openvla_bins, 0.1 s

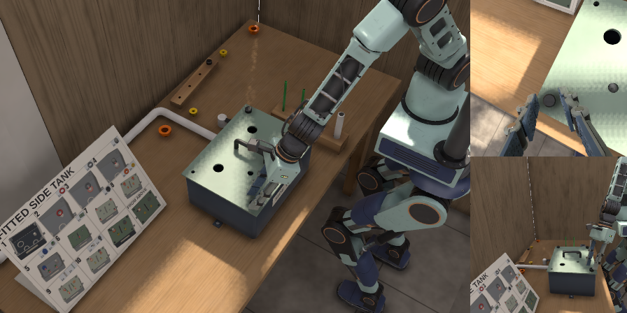R 52 104 1381, -39 61 69, -10 -77 63, 35. Base. Camera 1324, -1 -63 -78

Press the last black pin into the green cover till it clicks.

126 114 127 128 130 131 79 128 128 128
